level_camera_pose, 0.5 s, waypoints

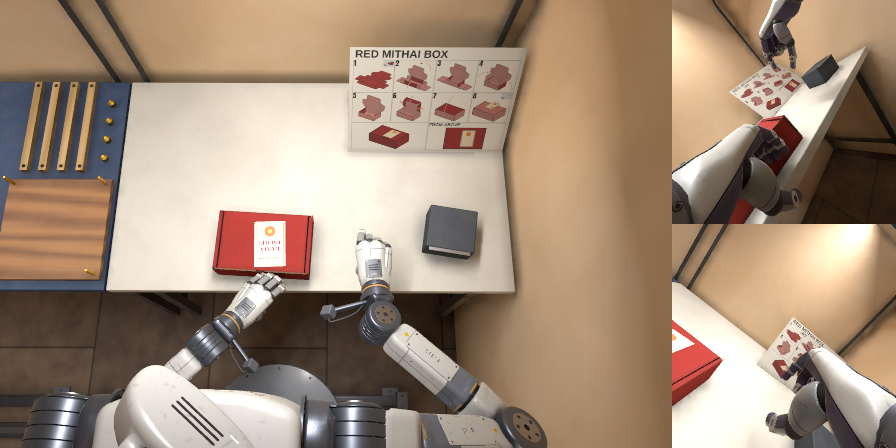R 64 1226 321, -2 87 50, -5 -50 87, 34, tips 15 13 124, 15 80 125, 7 44 74, -10 40 66, -22 39 60. L -154 1357 228, 27 91 33, -58 42 -69, 52, tips 15 -13 124, 21 -80 125, 4 -80 126, -12 -81 122, -28 -82 109. Base. Camera 2188, 0 96 29, 100 0 0
R516806330498587550495450587034t500500500i500500500m500500500r500500500l500500500 L462839307527591533442542431052t500500500i500500500m500500500r500500500l500500500 B500500500

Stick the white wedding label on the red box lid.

R516807330497586550495450586034t499500500i500499501 L459835305527591532441542431052l499498500
